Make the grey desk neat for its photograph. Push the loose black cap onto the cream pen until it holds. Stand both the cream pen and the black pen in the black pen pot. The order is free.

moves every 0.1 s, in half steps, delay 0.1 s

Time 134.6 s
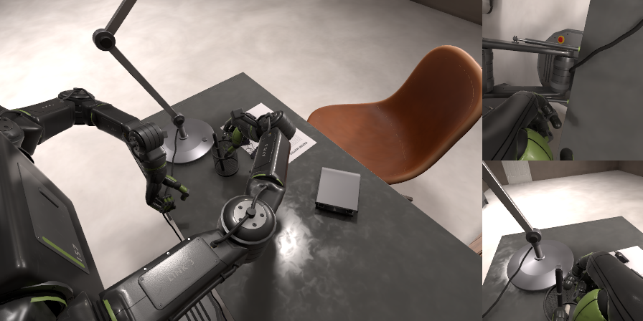C552 R478655390435576491488501599013t517527607i517567608m507543574r490540566l479539560e492610300 L444673350565569469576440525016t518475606i517431608m507457574r490460566l478461559e371628408

R558458430
R556462427
R553466426
R548468433
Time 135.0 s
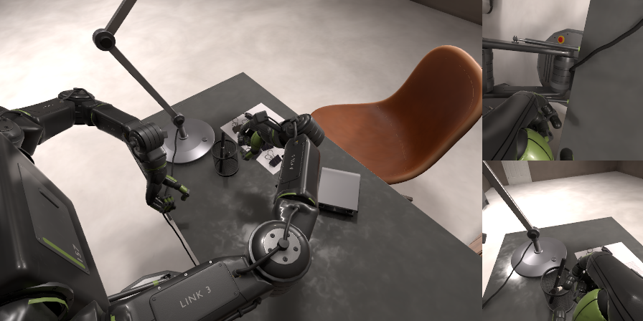C552 R490646376435576492488501599013t517527607i517567608m507543574r490540566l479539560e503606287 L444673350565569469576440525016t518475606i517431608m507457574r490460566l478461559e371628408

R542472440
R536476450
R524484466
R510490484
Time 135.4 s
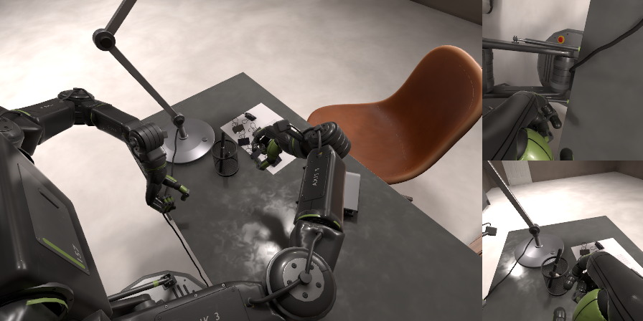C552 R500641363435576492488500599013t517527607i517567608m507543574r490540566l479539560e509603274 L444673350565569469576440525016t518475606i517431608m507457574r490460566l478461559e371628408

hold
hold
hold
hold
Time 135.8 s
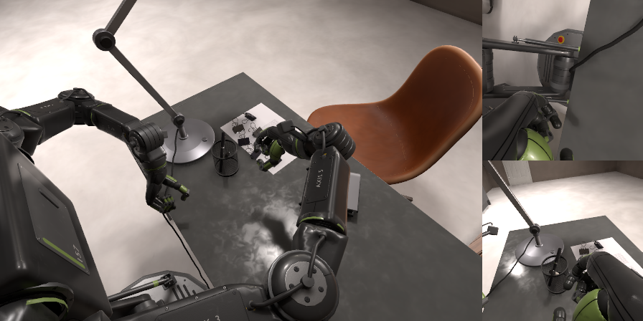C552 R500641363435576491488501599013t517527607i517567608m507543574r490540566l479539560e509602274 L444673350565569469576440525016t518475606i517431608m507457574r490460566l478461559e371628408

hold
R499500498
hold
hold
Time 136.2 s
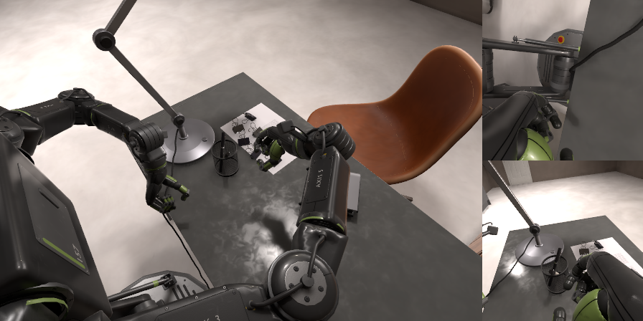C552 R500641363435576491487501599013t517527607i517567608m507543574r490540566l479539560e509602274 L444673350565569469576440525016t518475606i517431608m507457574r490460566l478461559e371628408

hold
hold
hold
hold
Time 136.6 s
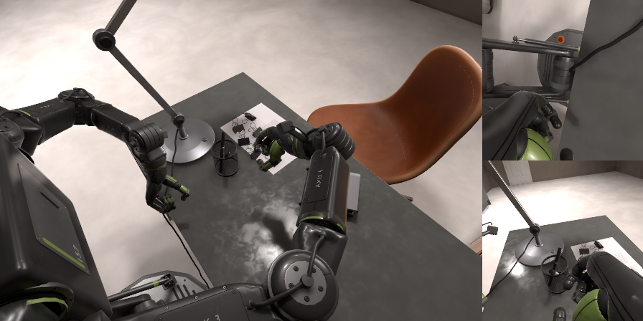C552 R500641363435576491487501599013t517527607i517567608m507543574r490540566l479539560e509603274 L444673350565569469576440525016t518475606i517431608m507457574r490460566l478461559e371628408

hold
hold
hold
hold
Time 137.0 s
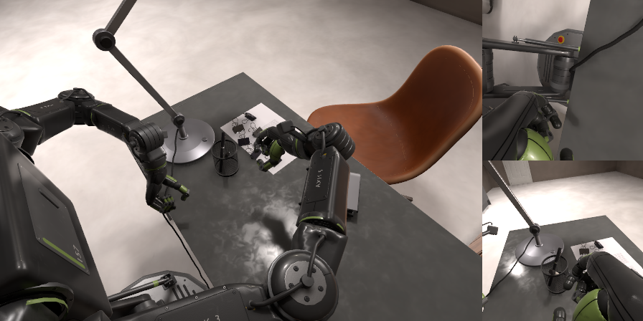C552 R500641363435576491487501599013t517527607i517567608m507543574r490540566l479539560e509603274 L444673350565569469576440525016t518475606i517431608m507457574r490460566l478461559e371628408

hold
hold
hold
hold
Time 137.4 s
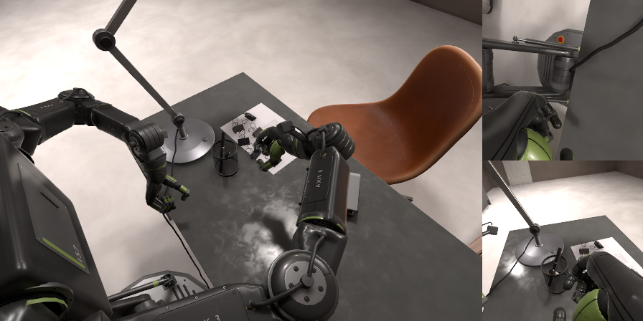C552 R500641363435576491488501599013t517527607i517567608m507543574r490540566l479539560e509603274 L444673350565569469576440525016t518475606i517431608m507457574r490460566l478461559e371628408

hold
hold
hold
hold
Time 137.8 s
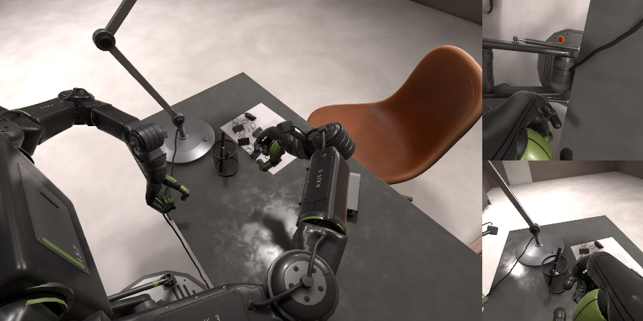C552 R500641363435576491488501599013t517527607i517567608m507543574r490540566l479539560e509603274 L444673350565569469576440525016t518475606i517431608m507457574r490460566l478461559e371628408

done
